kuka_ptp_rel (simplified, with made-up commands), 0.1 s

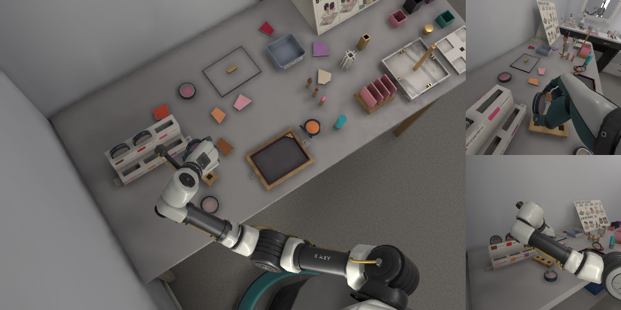R joints 50 -8 69 -57 -105 110, 605 -308 99, 39 -26 -88, -44 -89 7, 32, tips 14 15 124, 16 79 125, 6 45 62, -10 43 56, -22 42 50. Torso joints 267. Base. Camera 353 47 1485, 10 -27 -96, -90 -44 3

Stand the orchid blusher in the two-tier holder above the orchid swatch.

PTP_REL {A1 1.05, A2 -0.83, A3 -2.85, A4 -0.39, A5 0.78, A6 4.53}
GRIP(16.9)
